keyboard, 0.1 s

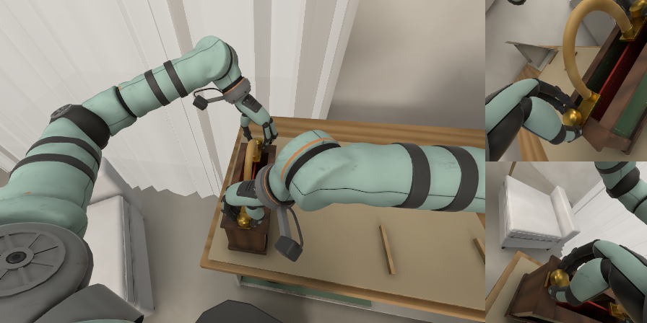R -22 376 183, 1 100 0, -89 1 45, 26, tips 14 20 104, 21 58 106, 6 59 105. L 11 376 386, -1 100 0, -89 -1 46, 27, tips 11 -20 104, 21 -59 106, 4 -59 105. Base. Head 27 42. Camera 545, -5 76 65, 100 7 0

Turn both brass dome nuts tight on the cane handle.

R> q10 L> q9 index -1 1 0
